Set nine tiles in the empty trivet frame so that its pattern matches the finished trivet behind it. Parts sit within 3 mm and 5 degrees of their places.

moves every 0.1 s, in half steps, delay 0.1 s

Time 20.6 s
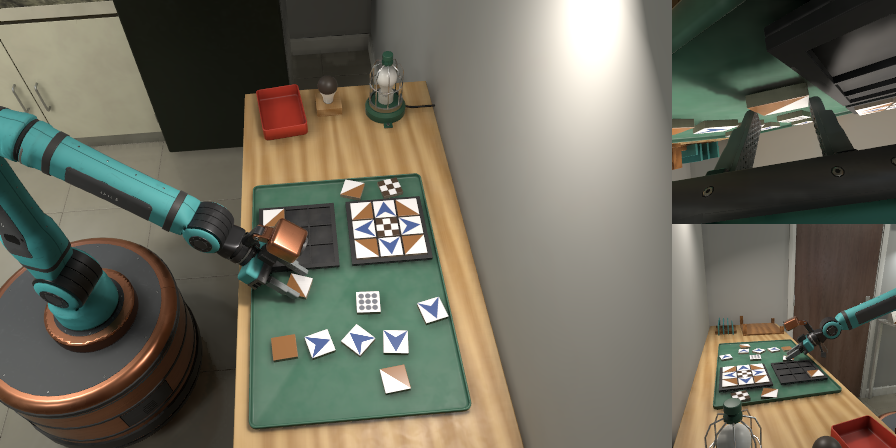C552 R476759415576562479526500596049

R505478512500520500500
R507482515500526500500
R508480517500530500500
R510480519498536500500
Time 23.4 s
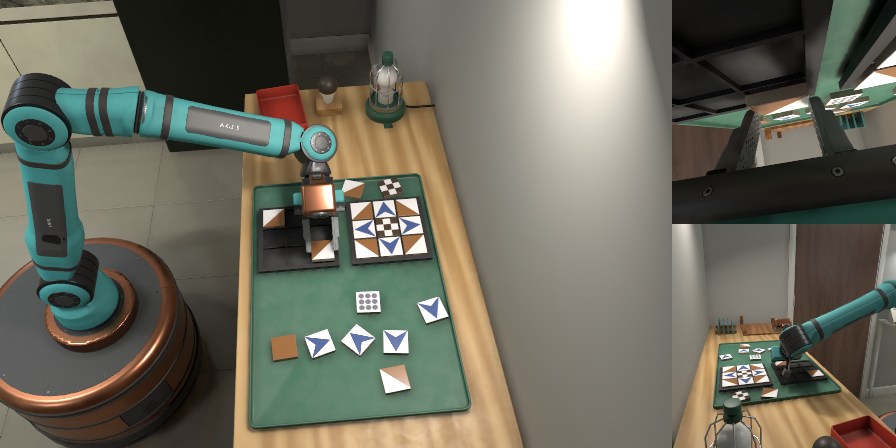C552 R488756434506562422600500508049

R498508500
R498506500
hold
hold
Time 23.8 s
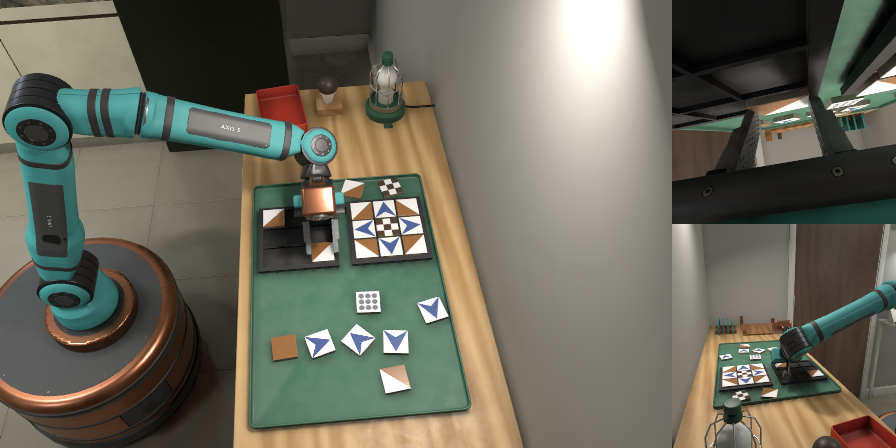C552 R488758434507562422600500508049

R498498500500500500513
hold
hold
hold
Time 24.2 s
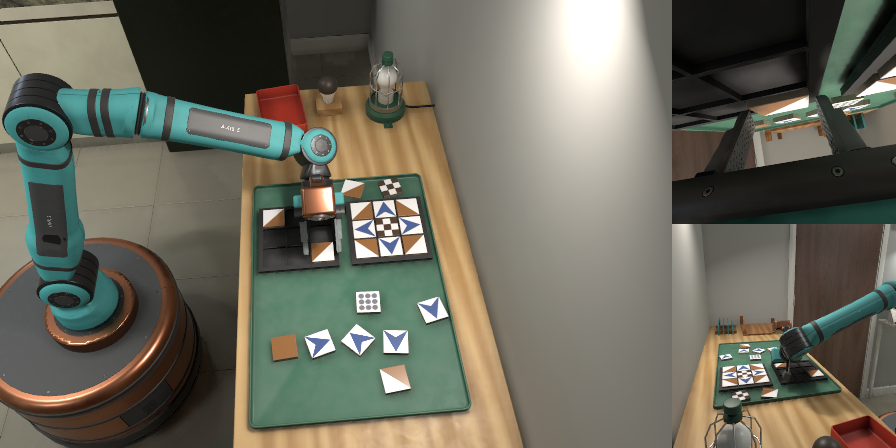C552 R487758434507562422600500508062

R498496500
R498484500
R498472498500498500500
R505470488500492500500
R510478475498484500500
R520484458498474500500
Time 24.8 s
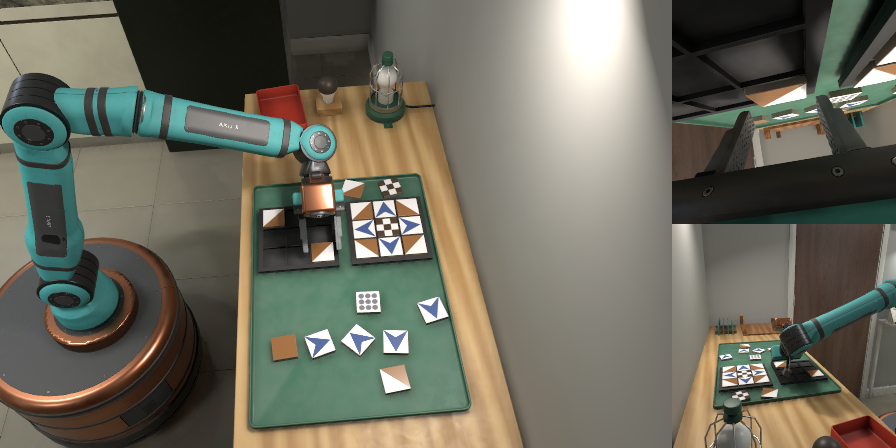C552 R488755434508562422600500510062

R527486446498466500500
R532486437498460498500
R534488435500456498500
R534490433500454498500
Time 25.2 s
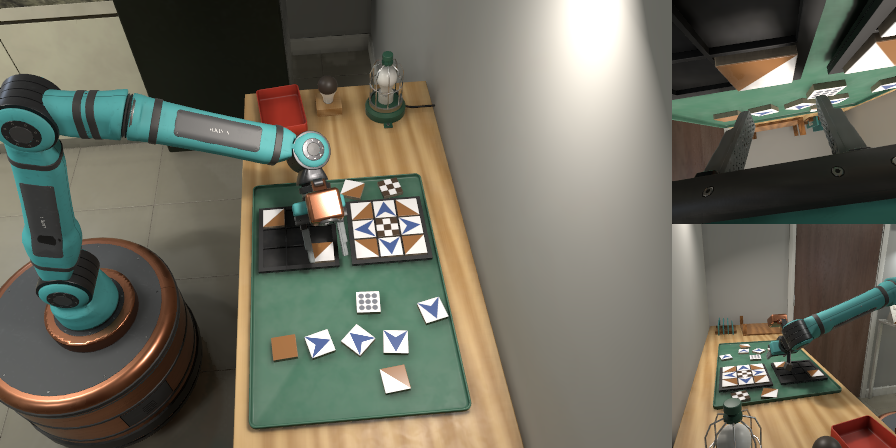C552 R492753426521561424596501527062

R534492433498452498500
R534494433498454498500
R534496433498454498500
R534498433498454498500
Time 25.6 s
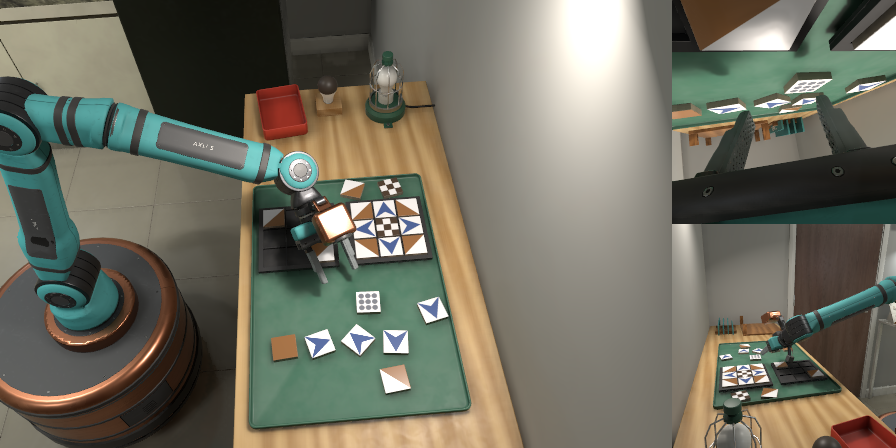C552 R498752414541560432585500552062

R534498433498454498500
R534498433500454498500
R534498433500454498500
R532498437500456498500
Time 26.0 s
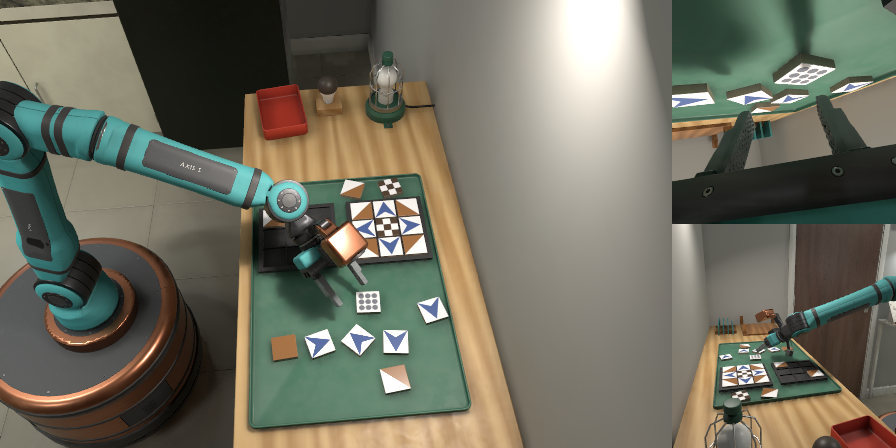C552 R505752403558560445568501573062

R530498440500458498500
R527498448500462498500
R524498454498468496500
R520496460498472496500
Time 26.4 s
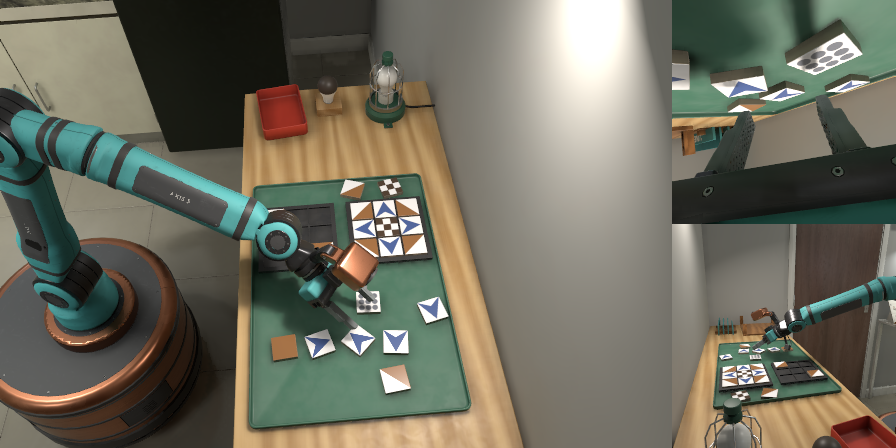C552 R510752392570560462548500588062

R517496463498476498500
R515496465500476498500
R517500467500476500500
R517500463500474498500
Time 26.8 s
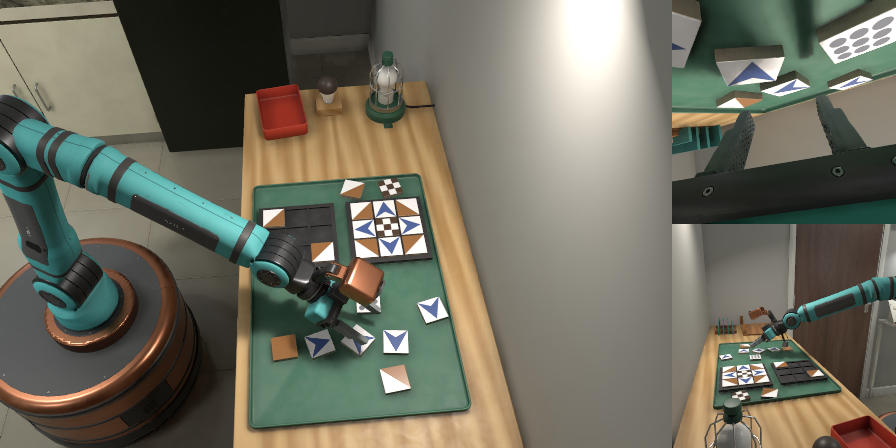C552 R514752386576559473534500594062

R522500460498472498500
R522500456498468498500
R527502450500464498500
R529504446500460498500
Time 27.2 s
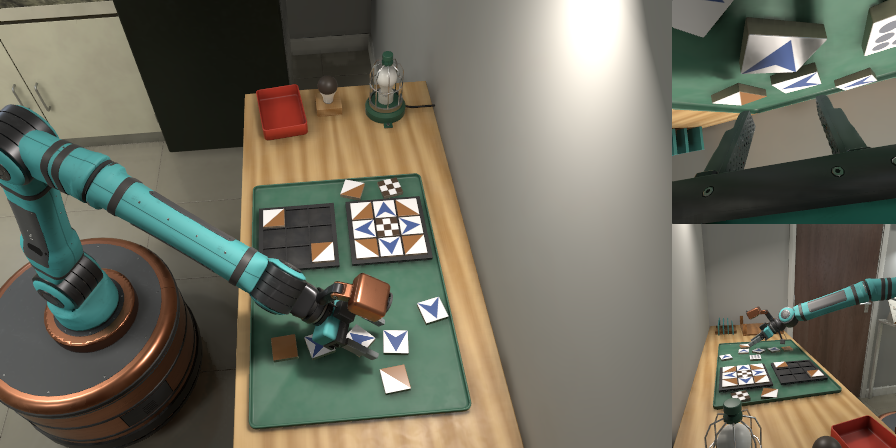C552 R517753379579559483521500598062

R532506441500458496500
R531508443500458496500
R527508450500464498500
R520506462500472498500
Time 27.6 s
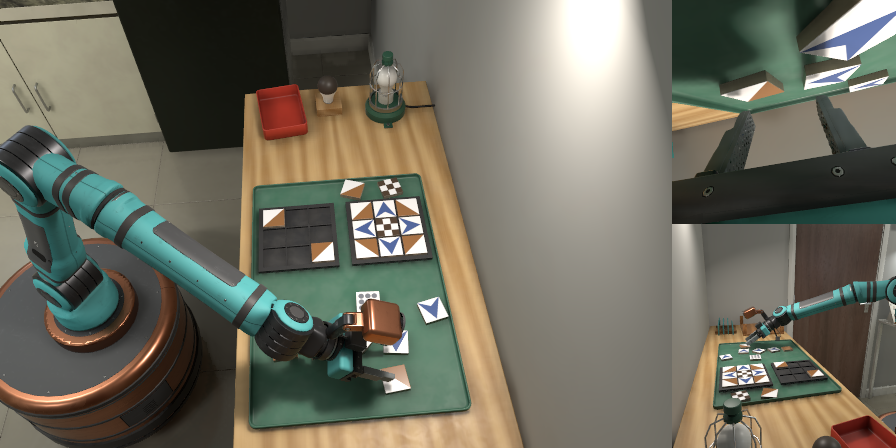C552 R523755368581558505494500600062

R510504475500482498500
R503500490500490498500
R500498498
hold
